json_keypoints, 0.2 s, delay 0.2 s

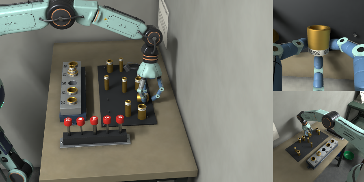R 642 197 24, 3 -22 -98, 37 91 -19, 34, tips 0 -27 146, 22 15 146, -18 10 144. Base. Camera 1002 -1280 1028, -22 81 -54, 96 27 1
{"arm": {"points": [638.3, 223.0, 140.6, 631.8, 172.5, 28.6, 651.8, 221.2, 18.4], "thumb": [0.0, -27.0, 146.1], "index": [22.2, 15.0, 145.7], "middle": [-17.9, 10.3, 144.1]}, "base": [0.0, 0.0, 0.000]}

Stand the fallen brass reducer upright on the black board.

{"arm": {"points": [636.6, 199.3, 161.6, 629.5, 177.4, 42.3, 643.6, 212.9, 41.1], "thumb": [0.0, -22.8, 144.7], "index": [17.6, 9.0, 143.6], "middle": [-18.4, 10.4, 143.7]}}
